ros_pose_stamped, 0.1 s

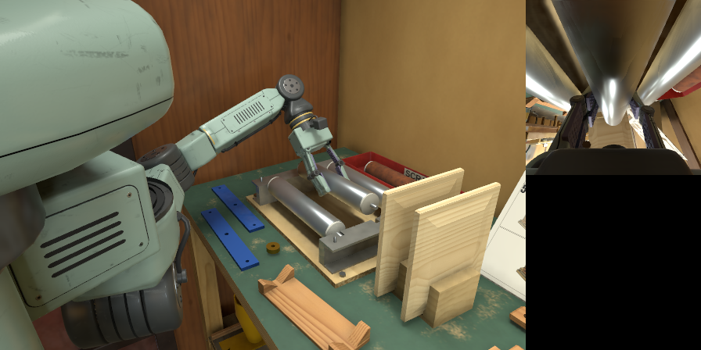R 772 86 84, -12 -64 -76, 93 -34 14, 49. Base. Camera 104 -343 477, 65 64 -42, 68 -73 -6
pose: {position: {x: 0.7721, y: 0.0859, z: 0.0841}, orientation: {x: 0.783, y: 0.516, z: -0.243, w: 0.248}}
gripper: {position: 0.0491}
base: {forward: 0.0000, left: 0.0000, turn_left: 0.000}

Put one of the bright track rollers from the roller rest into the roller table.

pose: {position: {x: 0.7721, y: 0.0859, z: 0.0801}, orientation: {x: 0.782, y: 0.521, z: -0.239, w: 0.245}}
gripper: {position: 0.0397}
